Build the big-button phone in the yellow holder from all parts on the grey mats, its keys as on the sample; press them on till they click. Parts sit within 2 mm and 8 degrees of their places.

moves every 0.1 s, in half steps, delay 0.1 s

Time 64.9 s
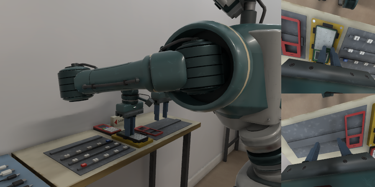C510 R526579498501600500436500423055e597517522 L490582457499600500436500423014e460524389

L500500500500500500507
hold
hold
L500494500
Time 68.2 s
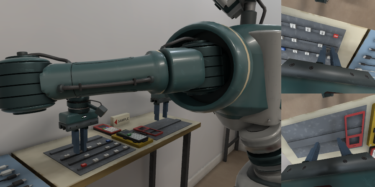C510 R526579498501600500436500423055e597517522 L458579413500600501436500423014e454518339

L572498586
L573500585e492506599
L573500585
L573500585
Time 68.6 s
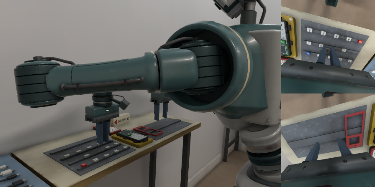C510 R526579498501600500436500423055e597517522 L473578432500600500436500423014e452520360

L573500585
L571500581
L567500577e524502592
L554504563
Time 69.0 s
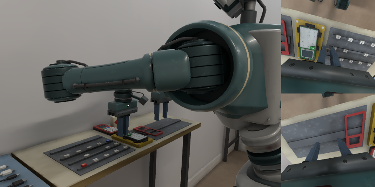C510 R526579498501600500436500423055e597517522 L488579449500600500436499423014e456522382

L534510540
L517512518
L506508506
hold
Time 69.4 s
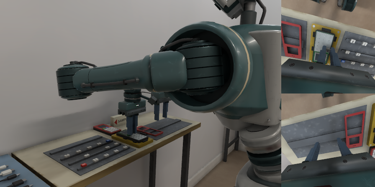C510 R526579498501600500436500423055e597517522 L493580455500600500436500423014e459523388

L500500500
hold
L500502500
L500508500
L502512499
L502512499
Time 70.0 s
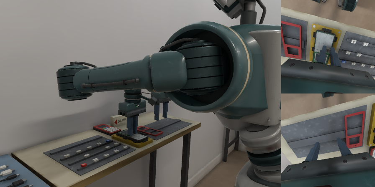C510 R526579498501600500436500423055e597517522 L493582455500600500436500423014e459524388

L500512500
L500514500
L499516498
hold
